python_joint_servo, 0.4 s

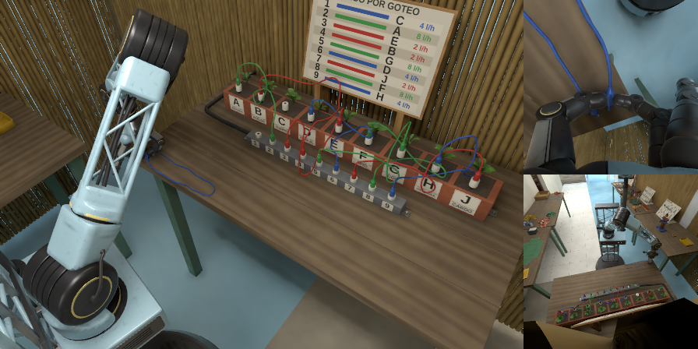R joints -14 47 53 111 127 -50 116, 435 490 7, 4 -2 -100, -94 33 -4, 7, tips 0 -17 157, 30 113 166, 0 13 159, -30 114 166. Torso joints 451. Base. Camera 120 -594 953, 42 56 -72, 76 -65 -6
arm.servo_j([-0.248, 0.812, 0.921, 1.937, 2.224, -0.873, 2.017])
arm.gripper.move(0.007)
arm.move_thumb(0.000, -0.017, 0.157)
arm.move_index(0.030, 0.113, 0.166)
arm.move_middle(0.000, 0.013, 0.159)
arm.move_ring(-0.030, 0.114, 0.166)
torso.move(0.451)
base.move(0.000, 0.000, 0.000)

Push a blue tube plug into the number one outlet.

arm.servo_j([-0.247, 0.760, 0.961, 1.902, 2.264, -1.071, 1.847])
arm.gripper.move(0.000)
arm.move_thumb(0.000, -0.006, 0.152)
arm.move_index(0.030, 0.100, 0.174)
arm.move_middle(0.000, -0.003, 0.150)
arm.move_ring(-0.030, 0.100, 0.174)
